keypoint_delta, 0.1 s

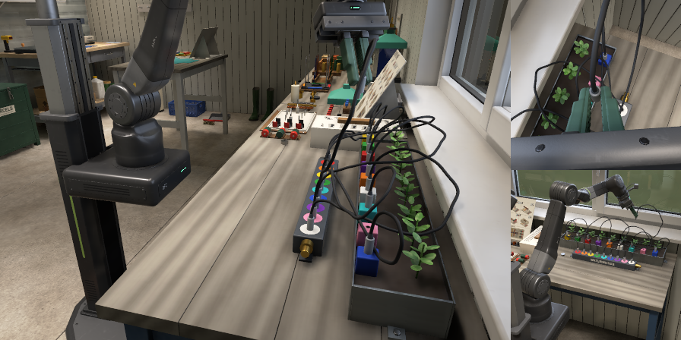R 167 101 616, 11 82 -56, -98 0 -19, 11. Base. Camera 1278, 0 39 92, 100 1 0

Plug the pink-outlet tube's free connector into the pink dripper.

R513557473491485477512485482
